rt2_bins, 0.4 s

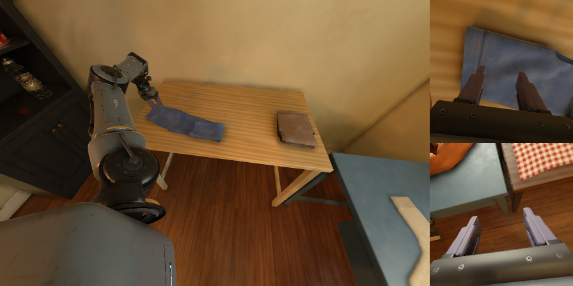R 428 -517 960, 50 -26 -83, -46 -89 0, 71. L 17 894 877, 19 6 -98, 87 -46 14, 52. Base. Head 75 52. Camera 180 73 1447, 16 59 -79, 97 -26 0

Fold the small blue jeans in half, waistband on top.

0 128 128 128 128 128 128 62 92 149 117 134 140 124 113 128 128 128 128 128
